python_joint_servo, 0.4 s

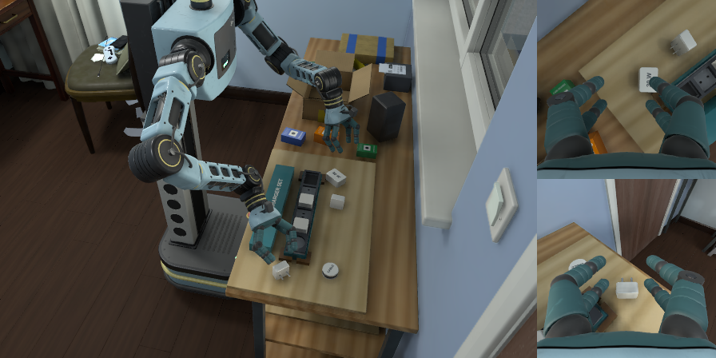R joints 20 81 -75 122 -14 -82 -141, 382 -470 110, 59 -65 -48, -74 -67 -1, 52, tips 19 -34 131, 19 34 131, -19 34 131, -19 -34 131. L joints 31 15 -48 98 -152 80 -77, 503 -4 130, 36 -30 -88, -63 -78 0, 58, tips 19 37 131, 19 -37 131, -19 -37 131, -19 37 131. Torso joints 692. Base. Camera 500 -1156 1045, -16 71 -69, 98 22 0
right.servo_j([0.352, 1.415, -1.311, 2.130, -0.244, -1.434, -2.463])
right.gripper.move(0.052)
right.move_thumb(0.019, -0.034, 0.131)
right.move_index(0.019, 0.034, 0.131)
right.move_middle(-0.019, 0.034, 0.131)
right.move_ring(-0.019, -0.034, 0.131)
left.servo_j([0.543, 0.263, -0.844, 1.719, -2.653, 1.394, -1.350])
left.gripper.move(0.058)
left.move_thumb(0.019, 0.037, 0.131)
left.move_index(0.019, -0.037, 0.131)
left.move_middle(-0.019, -0.037, 0.131)
left.move_ring(-0.019, 0.037, 0.131)
torso.move(0.692)
base.move(0.000, 0.000, 0.000)

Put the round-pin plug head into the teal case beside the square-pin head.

right.servo_j([0.325, 1.322, -1.333, 2.013, -0.298, -1.414, -2.426])
